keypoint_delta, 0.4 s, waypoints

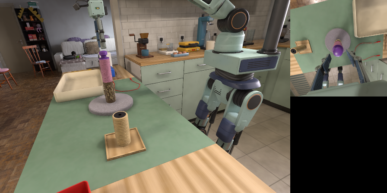R -225 60 810, 0 100 2, -43 -1 90, 63. Base. Camera 409, -2 41 91, 100 5 0

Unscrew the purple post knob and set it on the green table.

R503531498497500504501500496 B500500500
